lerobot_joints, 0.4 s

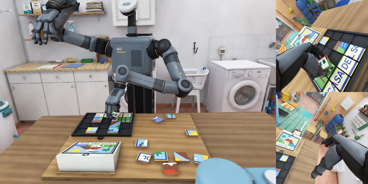R joints 93 79 -52 112 87 -92 55, 562 -201 453, 0 0 -100, 100 0 0, 96, tips 17 -13 122, 29 106 123, 6 107 125, -18 107 121. L joints 33 36 -55 128 23 -95 64, 459 21 69, -13 1 -99, -98 18 13, 46, tips 16 -15 124, 26 -77 125, 6 -77 125, -14 -43 56. Torso joints 717. Base. Camera 1251 410 497, -90 -29 -34, -29 96 -3
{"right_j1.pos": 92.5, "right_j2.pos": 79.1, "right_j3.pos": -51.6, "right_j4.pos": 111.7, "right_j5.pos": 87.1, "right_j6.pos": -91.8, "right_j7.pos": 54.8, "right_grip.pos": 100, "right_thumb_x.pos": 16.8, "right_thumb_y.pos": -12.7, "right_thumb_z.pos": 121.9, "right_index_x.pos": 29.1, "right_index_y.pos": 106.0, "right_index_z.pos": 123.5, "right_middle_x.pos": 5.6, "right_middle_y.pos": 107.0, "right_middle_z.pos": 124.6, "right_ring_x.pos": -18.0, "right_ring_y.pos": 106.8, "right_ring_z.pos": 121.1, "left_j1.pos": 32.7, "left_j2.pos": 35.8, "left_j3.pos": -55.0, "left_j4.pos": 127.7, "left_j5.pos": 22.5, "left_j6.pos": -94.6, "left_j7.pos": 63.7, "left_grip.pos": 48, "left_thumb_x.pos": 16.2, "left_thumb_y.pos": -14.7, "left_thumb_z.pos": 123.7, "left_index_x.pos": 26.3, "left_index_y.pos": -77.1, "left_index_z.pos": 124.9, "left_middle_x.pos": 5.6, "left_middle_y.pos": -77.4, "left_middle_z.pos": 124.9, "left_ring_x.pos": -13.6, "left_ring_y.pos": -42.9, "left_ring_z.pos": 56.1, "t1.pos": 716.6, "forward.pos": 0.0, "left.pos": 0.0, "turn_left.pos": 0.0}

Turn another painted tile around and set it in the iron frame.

{"right_j1.pos": 92.5, "right_j2.pos": 79.0, "right_j3.pos": -51.7, "right_j4.pos": 111.7, "right_j5.pos": 87.0, "right_j6.pos": -91.8, "right_j7.pos": 55.0, "right_grip.pos": 100, "right_thumb_x.pos": 16.8, "right_thumb_y.pos": -12.7, "right_thumb_z.pos": 121.9, "right_index_x.pos": 29.1, "right_index_y.pos": 105.9, "right_index_z.pos": 123.5, "right_middle_x.pos": 5.6, "right_middle_y.pos": 107.0, "right_middle_z.pos": 124.6, "right_ring_x.pos": -18.0, "right_ring_y.pos": 106.8, "right_ring_z.pos": 121.1, "left_j1.pos": 36.0, "left_j2.pos": 21.4, "left_j3.pos": -59.2, "left_j4.pos": 116.9, "left_j5.pos": 13.7, "left_j6.pos": -108.6, "left_j7.pos": 83.9, "left_grip.pos": 33, "left_thumb_x.pos": 17.7, "left_thumb_y.pos": -22.6, "left_thumb_z.pos": 123.3, "left_index_x.pos": 26.3, "left_index_y.pos": -73.0, "left_index_z.pos": 124.2, "left_middle_x.pos": 5.6, "left_middle_y.pos": -74.7, "left_middle_z.pos": 124.1, "left_ring_x.pos": -13.4, "left_ring_y.pos": -43.0, "left_ring_z.pos": 56.1, "t1.pos": 716.7, "forward.pos": 0.0, "left.pos": 0.0, "turn_left.pos": 0.0}
